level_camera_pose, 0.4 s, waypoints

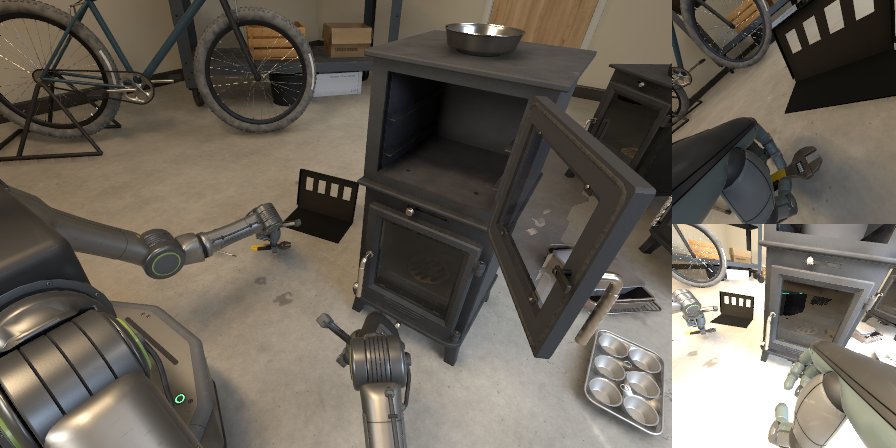R 53 657 461, -34 90 25, 59 0 81, 11, tips 21 35 128, 21 76 130, 8 52 89, -12 48 78, -26 46 71. L -205 887 1050, 0 100 0, 25 0 -97, 4, tips 20 -38 129, 22 -67 130, 8 -53 74, -12 -52 66, -26 -50 60. Camera 921, 2 59 81, 100 -3 0
R513664365466590525559500581011t500500500i500500500m500500500r500500500l500500500 L449722513500600500525500403004t500500500i500500500m500500500r500500500l500500500

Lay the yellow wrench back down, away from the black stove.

Rr500500499 L449727513500600500515500401000t502476486i506523483m500501501l501501501
